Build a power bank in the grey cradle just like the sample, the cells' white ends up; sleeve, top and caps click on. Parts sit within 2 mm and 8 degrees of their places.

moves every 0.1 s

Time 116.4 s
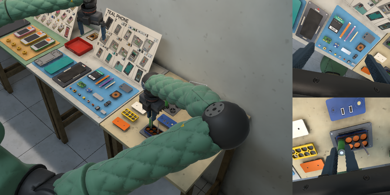C545 R505752464500600500573500432017e544638358 L435702554500600500593500462110e314665519

R499498499
hold
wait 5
R499497500500500500510
R499497500500500500508
R498498499
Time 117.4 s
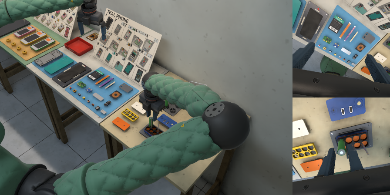C545 R505752464500600500573500432027e544638358 L435702554500600500593500462110e314665519

hold
hold
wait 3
R499492500
R501486502
R507484513
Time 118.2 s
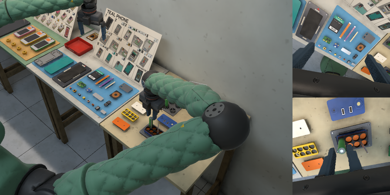C545 R506750464500600500573500432025e544637357 L435702554500600500593500462110e314665519

R513486526500500500505
R518495536
R521503541
R523507543
R523507542
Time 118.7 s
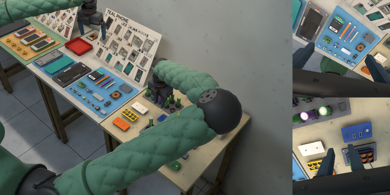C545 R516749483499600500573500432030e543639371 L435702554500600500593500462110e314665519

R521506541
R518505535
R513505525
R507506512
R502503505
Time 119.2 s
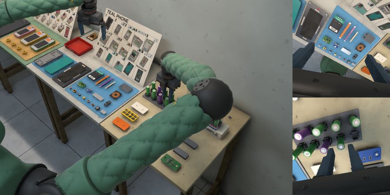C545 R525753499499600500573500431030e541643385 L435702554500600500593500462110e314665519

R500499501500500499500
hold
hold
R499502499
R499506499
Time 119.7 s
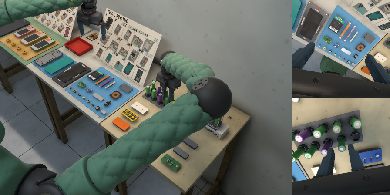C545 R526754500500600500573500432030e541643386 L435702554500600500593500462110e314665519

R499508499
R499507499
R499503499
hold
R499498500501500500480
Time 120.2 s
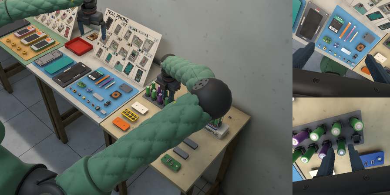C545 R526757500500600500573500432030e542644387 L435702554500600500593500462110e314665519

hold
hold
hold
hold
hold
R499491499
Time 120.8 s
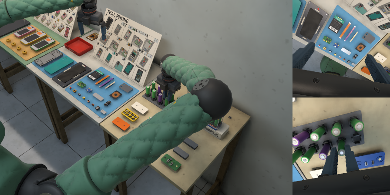C545 R526757500500600500573500432017e542644386 L435702554500600500593500462110e314665519

R499483499500500500504
R498469498
R497460495e504502492
R493463479e512508479
R489475461e513507469
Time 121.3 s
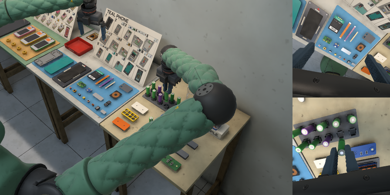C545 R525743496500600500573500432017e544643377 L435702554500600500593500462110e314665519

R486482452e510502464
R485484450499500500500e507500465
R484484450e507501464
R484484452e507504464
R485486453
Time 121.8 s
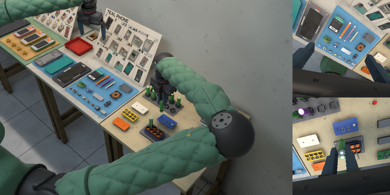C545 R517734471500600501573500432017e548643352 L435702554500600500593500462110e314665519

R487488458
R491493471
R494499484
R496501493
hold
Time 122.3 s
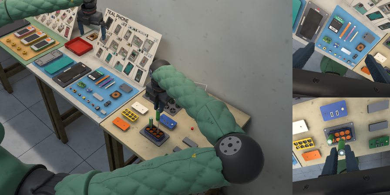C545 R513732457500600500573500432017e550646340 L435702554500600500593500462110e314665519

hold
hold
hold
hold
R500506499
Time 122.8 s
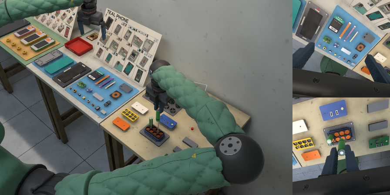C545 R513732457500600500573500432017e550646340 L435702554500600500593500462110e314665519

R500515499
R499528499
R499535499
R499532499e505510517
R499523499e504509515
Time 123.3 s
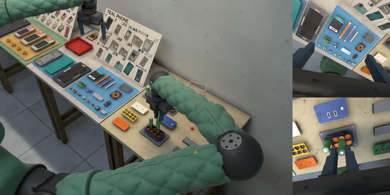C545 R513747457500600500573500432017e552650344 L435702554500600500593500462110e314665519

R498515499e503506513
R498509499
hold
hold
hold
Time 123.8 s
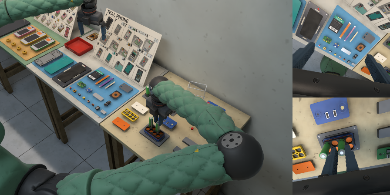C545 R513752457500600500573500432017e553652345 L435702554500600500593500462110e314665519

hold
R499499499500500500510
R499499499500500500508
hold
hold
hold
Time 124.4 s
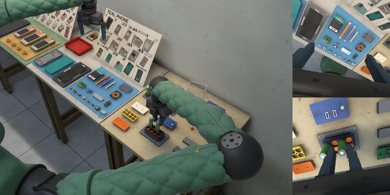C545 R513752457500600500573500432025e553652345 L435702554500600500593500462110e314665519

hold
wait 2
R499491500
R499484504
R497482518
R496486533500500500505
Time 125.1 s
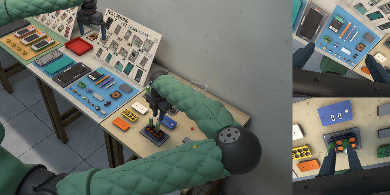C545 R513747463500600500573500432025e551649348 L435702554500600500593500462110e314665519

R496495545
R496502551
R496505552
R496505552
R496504552e486505559
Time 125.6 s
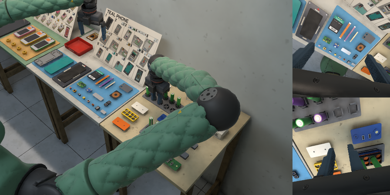C545 R512749490500600499573500432030e544643376 L435702554500600500593500462110e314665519

R495504551e486509556
R495504551e484511555
R496505545e485511549
R498505532e489511538
R498505518e494511526
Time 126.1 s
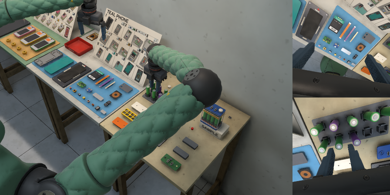C545 R510752513500600499573500432030e537645398 L435702554500600500593500462110e314665519

R499503506
hold
hold
hold
R499502500
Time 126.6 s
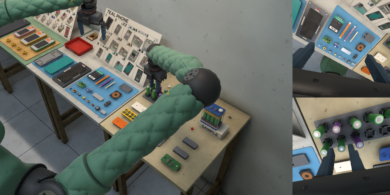C545 R510753514500600500573500432030e537646400 L435702554500600500593500462110e314665519

R499506500
R499507499
R499506499
R499503499
hold
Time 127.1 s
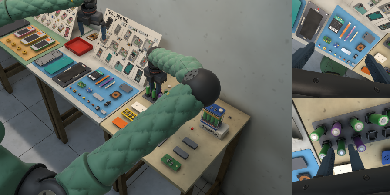C545 R510757514500600500573500432030e537648401 L435702554500600500593500462110e314665519

hold
R498498499500500499480
hold
R499498500
hold
hold
